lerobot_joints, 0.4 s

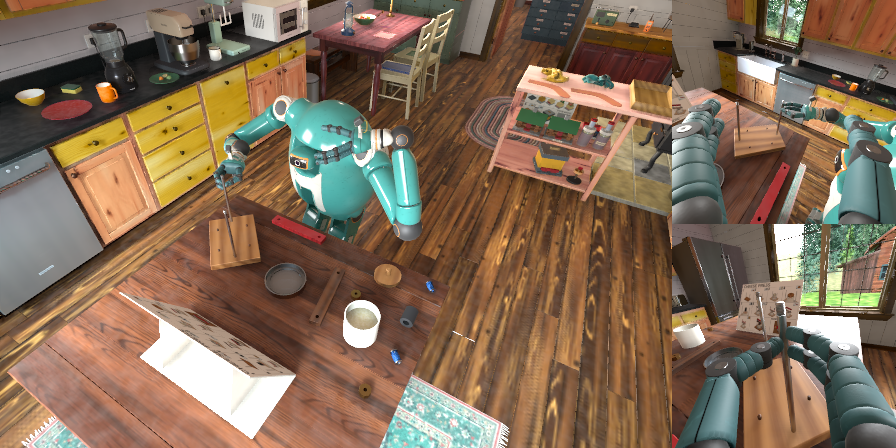R joints 37 46 -31 135 15 -39 135, 470 -36 1118, 74 68 -1, 68 -74 -4, 1, tips 0 -9 143, 12 9 146, -12 10 147. L joints 34 63 56 135 -65 84 -64, 270 256 1332, 62 -77 -16, -75 -64 14, 126, tips 0 75 145, 12 -74 147, -12 -74 147. Torso joints 486. Base. Camera 944 973 1898, -53 -51 -67, -71 70 3
{"right_j1.pos": 37.0, "right_j2.pos": 46.3, "right_j3.pos": -31.3, "right_j4.pos": 134.7, "right_j5.pos": 15.4, "right_j6.pos": -39.3, "right_j7.pos": 135.2, "right_grip.pos": 1, "right_thumb_x.pos": 0.0, "right_thumb_y.pos": -8.7, "right_thumb_z.pos": 142.9, "right_index_x.pos": 11.5, "right_index_y.pos": 9.1, "right_index_z.pos": 146.1, "right_middle_x.pos": -11.5, "right_middle_y.pos": 10.1, "right_middle_z.pos": 146.7, "left_j1.pos": 34.4, "left_j2.pos": 62.6, "left_j3.pos": 55.6, "left_j4.pos": 135.3, "left_j5.pos": -64.6, "left_j6.pos": 84.4, "left_j7.pos": -64.3, "left_grip.pos": 100, "left_thumb_x.pos": 0.0, "left_thumb_y.pos": 75.1, "left_thumb_z.pos": 145.4, "left_index_x.pos": 11.5, "left_index_y.pos": -74.1, "left_index_z.pos": 146.5, "left_middle_x.pos": -11.5, "left_middle_y.pos": -74.1, "left_middle_z.pos": 146.5, "t1.pos": 486.4, "forward.pos": 0.0, "left.pos": 0.0, "turn_left.pos": 0.0}

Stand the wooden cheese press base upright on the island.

{"right_j1.pos": 36.0, "right_j2.pos": 44.4, "right_j3.pos": -32.8, "right_j4.pos": 135.3, "right_j5.pos": 11.7, "right_j6.pos": -39.3, "right_j7.pos": 133.1, "right_grip.pos": 0, "right_thumb_x.pos": 0.0, "right_thumb_y.pos": 16.9, "right_thumb_z.pos": 127.2, "right_index_x.pos": 11.5, "right_index_y.pos": -15.6, "right_index_z.pos": 132.3, "right_middle_x.pos": -11.5, "right_middle_y.pos": -19.8, "right_middle_z.pos": 129.4, "left_j1.pos": 34.3, "left_j2.pos": 62.4, "left_j3.pos": 55.7, "left_j4.pos": 135.2, "left_j5.pos": -64.6, "left_j6.pos": 84.5, "left_j7.pos": -64.5, "left_grip.pos": 100, "left_thumb_x.pos": 0.0, "left_thumb_y.pos": 75.2, "left_thumb_z.pos": 145.4, "left_index_x.pos": 11.5, "left_index_y.pos": -74.1, "left_index_z.pos": 146.5, "left_middle_x.pos": -11.5, "left_middle_y.pos": -74.1, "left_middle_z.pos": 146.5, "t1.pos": 486.3, "forward.pos": 0.1, "left.pos": 0.0, "turn_left.pos": 0.0}
